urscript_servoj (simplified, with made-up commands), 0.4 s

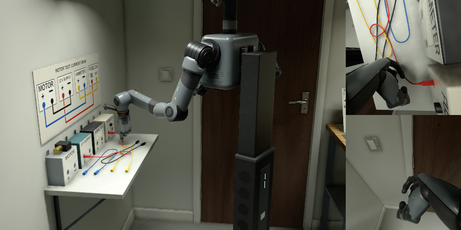R joints -15 62 -28 133 -6 -69 143, 471 -297 1113, 55 33 -76, 37 -92 -14, 11, tips 18 27 108, 26 65 109, 6 44 75, -13 40 67. L joints 15 8 -4 86 21 -88 157, 596 227 982, 63 -47 -61, 57 -25 78, 11, tips 17 -27 108, 26 -65 109, 6 -44 75, -13 -40 67. Torso joints 899. Base. Camera -852 1542 1611, 61 -75 -27, -78 -63 -1
right: servoj([-0.2669, 1.0829, -0.4900, 2.3238, -0.1040, -1.2077, 2.4988])
right: rq_move(226)
right: set_thumb([0.018, 0.027, 0.108])
right: set_index([0.026, 0.065, 0.109])
right: set_middle([0.006, 0.044, 0.075])
right: set_ring([-0.013, 0.040, 0.067])
left: servoj([0.2554, 0.1477, -0.0688, 1.4946, 0.3741, -1.5325, 2.7462])
left: rq_move(226)
left: set_thumb([0.017, -0.027, 0.108])
left: set_index([0.026, -0.065, 0.109])
left: set_middle([0.006, -0.044, 0.075])
left: set_ring([-0.013, -0.040, 0.067])
set_torso([0.899])
set_base([0.000, 0.000, 0.0000])

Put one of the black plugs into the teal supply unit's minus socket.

right: servoj([-0.2686, 1.0834, -0.4895, 2.3252, -0.1051, -1.2078, 2.4994])
right: rq_move(225)
right: set_thumb([0.017, 0.027, 0.108])
right: set_index([0.025, 0.066, 0.109])
left: servoj([0.2128, 0.1761, -0.1125, 1.5698, 0.3530, -1.5382, 2.6586])
